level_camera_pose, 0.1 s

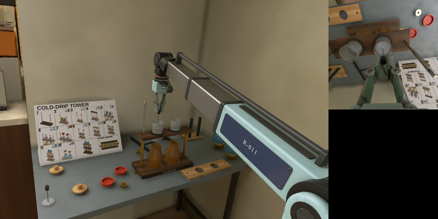R 7 349 1053, 0 100 0, -91 0 -42, 12. Camera 1433, 3 32 95, 100 -9 0
R502587513500600500409500458012

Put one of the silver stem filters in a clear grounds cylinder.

R502598513500600500409500458000
